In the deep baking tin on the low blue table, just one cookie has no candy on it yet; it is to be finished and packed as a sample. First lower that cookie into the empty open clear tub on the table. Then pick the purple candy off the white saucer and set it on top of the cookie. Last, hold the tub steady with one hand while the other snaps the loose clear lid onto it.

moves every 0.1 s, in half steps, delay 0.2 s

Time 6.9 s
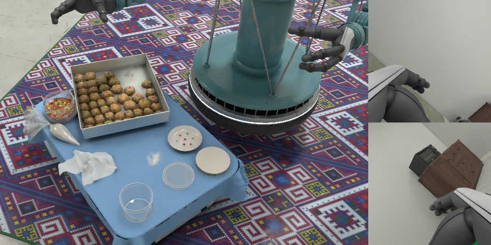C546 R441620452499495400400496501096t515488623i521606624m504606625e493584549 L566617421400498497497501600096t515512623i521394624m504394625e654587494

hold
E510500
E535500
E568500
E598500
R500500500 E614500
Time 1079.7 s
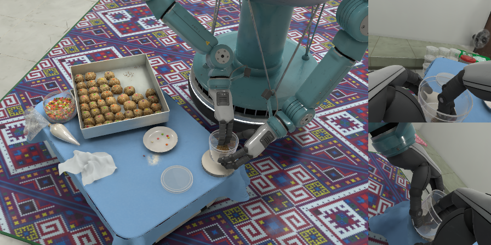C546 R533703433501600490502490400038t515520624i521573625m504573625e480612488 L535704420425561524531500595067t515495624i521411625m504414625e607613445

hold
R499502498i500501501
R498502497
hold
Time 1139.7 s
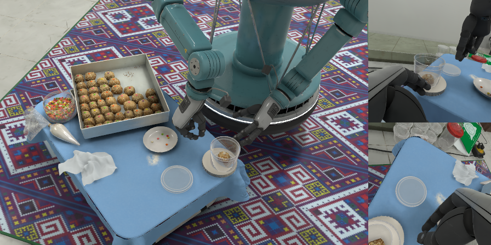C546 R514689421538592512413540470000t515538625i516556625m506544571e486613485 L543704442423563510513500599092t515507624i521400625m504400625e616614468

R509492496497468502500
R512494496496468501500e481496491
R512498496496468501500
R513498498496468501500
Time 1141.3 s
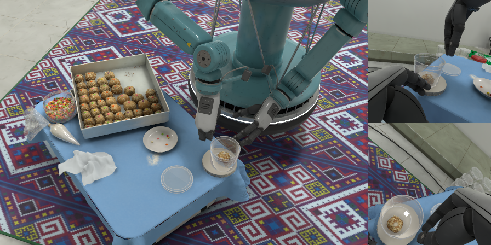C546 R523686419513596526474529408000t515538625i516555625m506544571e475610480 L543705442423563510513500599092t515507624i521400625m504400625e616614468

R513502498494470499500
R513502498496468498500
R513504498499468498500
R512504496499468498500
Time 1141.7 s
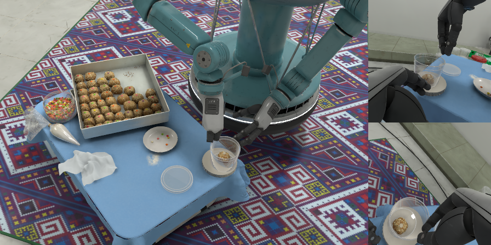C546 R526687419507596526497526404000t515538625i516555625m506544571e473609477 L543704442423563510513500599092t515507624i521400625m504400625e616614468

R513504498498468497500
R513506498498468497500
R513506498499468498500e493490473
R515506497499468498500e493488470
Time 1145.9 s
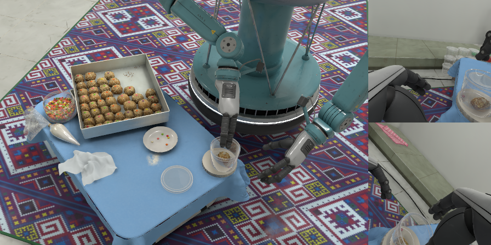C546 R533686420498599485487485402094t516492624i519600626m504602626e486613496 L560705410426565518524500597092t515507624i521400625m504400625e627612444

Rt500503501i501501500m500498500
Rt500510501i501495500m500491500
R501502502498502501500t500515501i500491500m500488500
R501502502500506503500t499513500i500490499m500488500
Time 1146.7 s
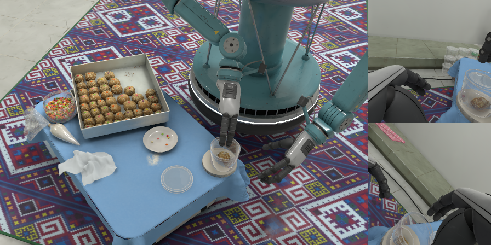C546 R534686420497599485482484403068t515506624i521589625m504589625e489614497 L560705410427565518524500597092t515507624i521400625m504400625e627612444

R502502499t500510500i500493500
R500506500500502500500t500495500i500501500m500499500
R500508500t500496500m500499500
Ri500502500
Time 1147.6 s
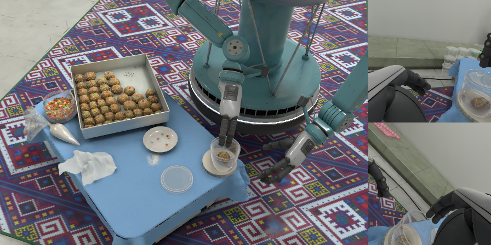C546 R534688420496599485478484404061t515509624i521585625m504585625e491614496 L561705410427565518524500597092t515507624i521400625m504400625e627612444

R500522500
R502526499497500500500
R500530500
R500532500
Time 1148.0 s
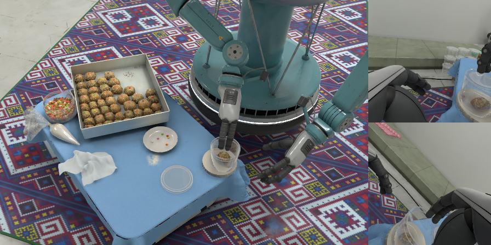C546 R534692420496599484478484404061t515509624i521585625m504585625e493614495 L560705410427565518524500597092t515507624i521400625m504400625e627612444

R500532500
R500534500499502498500
R500532500
R500528500500500500500
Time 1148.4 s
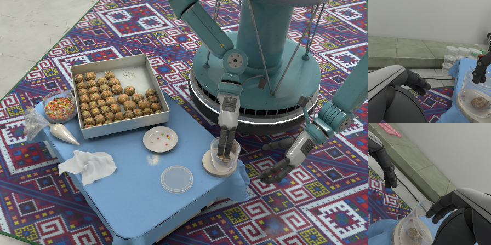C546 R534700420496599483477483404061t515509624i521585625m504585625e497614492 L560705410427565518524500597092t515507624i521400625m504400625e627612444

R500524500
R500518500
R500514500
hold
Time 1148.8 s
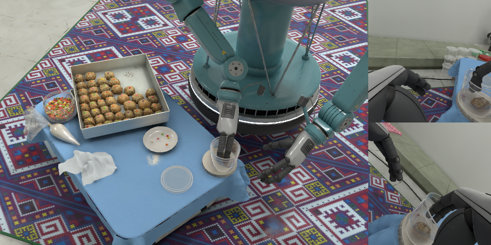C546 R534705420496599483477483404061t515509624i521585625m504585625e500614489 L560705410427565518524500597092t515507624i521400625m504400625e627612444

hold
hold
R500502500
R498504501498500501500
R500506500
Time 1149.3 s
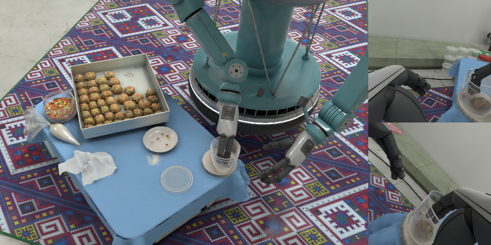C546 R534706420496599483477483404061t515509624i521585625m504585625e500614488 L561705410427565518524500597092t515507624i521400625m504400625e627612444

R500506503
R501506502
R500506503
R501504502
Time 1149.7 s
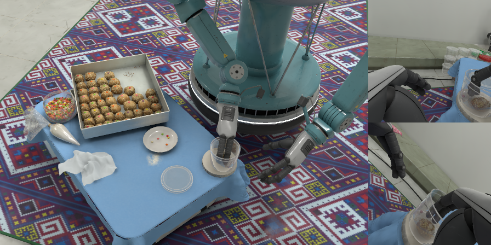C546 R534707420496598482477482404061t515509624i521585625m504585625e501614488 L560705410427565518524500597092t515507624i521400625m504400625e627612444

R502504503
R501502504
R501502504
R501502504
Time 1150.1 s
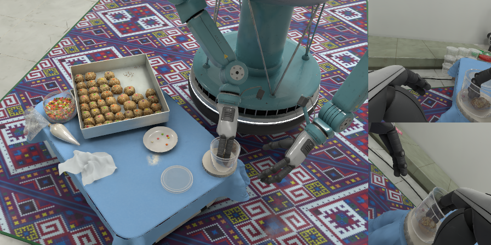C546 R534708421496598482477482404061t515509624i521585625m504585625e502614488 L560705410426565518524500597092t515507624i521400625m504400625e627612444

hold
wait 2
R501500502
R501500504
R502498506
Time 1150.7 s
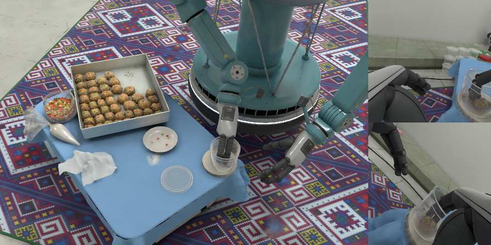C546 R534708422496598482477482404061t515509624i521585625m504585625e502614488 L560705410426565518524500597092t515507624i521400625m504400625e627612444

R500500507
R501500509
R501500509
R501500509
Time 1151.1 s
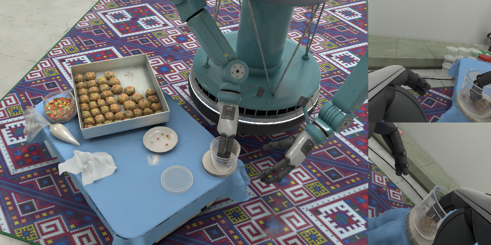C546 R535708423496598482477482404061t515509624i521585625m504585625e502614489 L560705410426565518524500597092t515507624i521400625m504400625e627612444

R501500509
R501500509
R501500509
R501500509
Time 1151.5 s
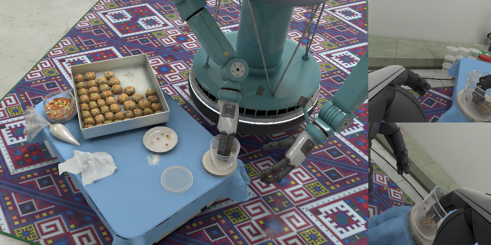C546 R535708425496598482477482404061t515509624i521585625m504585625e502614490 L560705410427565518524500597092t515507624i521400625m504400625e627612444

R503500508
R503500508
R502500506
hold
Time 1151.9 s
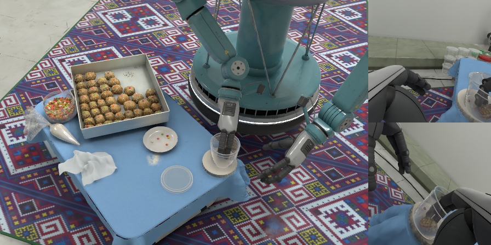C546 R535708426496598482477482404061t515509624i521585625m504585625e502614491 L560705410426565518524500597092t515507624i521400625m504400625e627612444

hold
R496502498t500504500i500497500m500497500
R494502495498498501500t500506500i500495500m500495500
R494500492496498501500
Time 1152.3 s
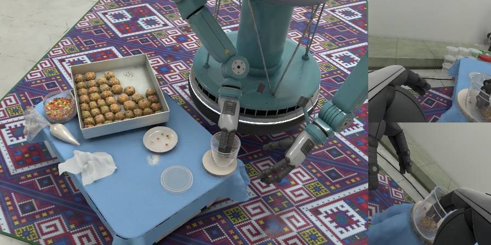C546 R536708427496598483477482404061t515509624i521585625m504585625e502614492 L560705410427565518524500597092t515507624i521400625m504400625e627612444

R498500494496500501500t500505500i500495500m500495500
R498502494496500501500i500497500m500499500
R499500496496500501500t501513498i500491499m500496499
R499500498t500502500i500498500m500499500
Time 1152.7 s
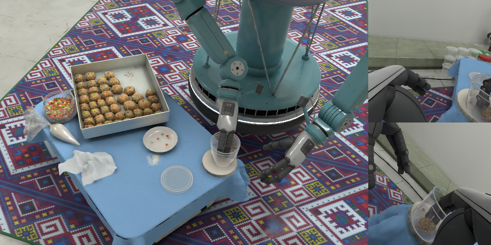C546 R535708426495598480478480405049t515515624i521579625m504579625e502614490 L560705410427565518524500597092t515507624i521400625m504400625e627612444

Rt500510499i500493499m500495500
Rt499494501i500503501m500500501
Ri500503500
hold
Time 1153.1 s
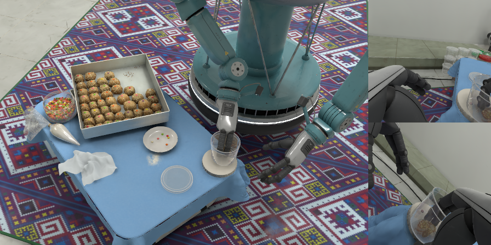C546 R534708425495598479478478405037t516523624i521573625m504576625e502614490 L560705410427565518524500597092t515507624i521400625m504400625e627612444

hold
R500502500
hold
Rt500506500i500495500m500494500
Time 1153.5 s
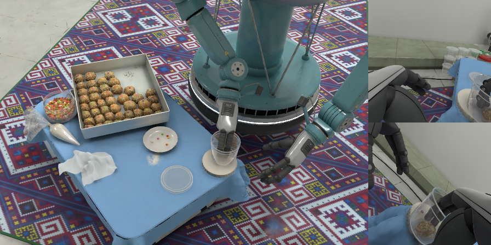C546 R534708425495598478478478405046t515517624i521577625m504577625e502614490 L560705410427565518524500597092t515507624i521400625m504400625e627612444

R502500499498500501500t500512500i500489500m500489500
R500500497t500512500i500489500m500488500
Rt500511500i500489500m500488500
R499504498t501502499i500501500m500501499
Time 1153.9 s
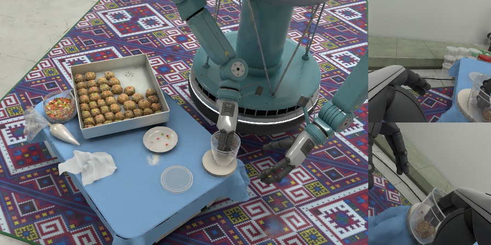C546 R535708425495597477478477405033t515523624i521571625m504572626e502614490 L561705410427565518524500597092t515507624i521400625m504400625e627612444

Rt501504498i500502499
Ri500502499
Rt500508499i500495499m500496500
R499502498
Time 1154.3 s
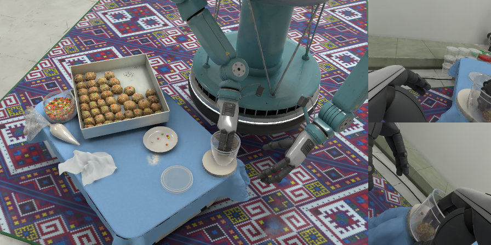C546 R535708425495597477478477405031t515524624i521570625m504571625e503614489 L560705410426565518524500597092t515507624i521400625m504400625e627612444

R498502497i500493499
Ri500495500
Ri500497500
R499504498
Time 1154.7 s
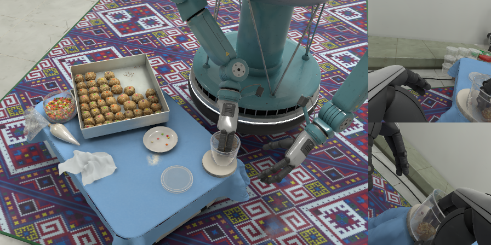C546 R535708424495597477478477405030t515524625i521568625m504569625e503614489 L560705410426565518524500597092t515507624i521400625m504400625e627612444

hold
hold
R497504500
hold
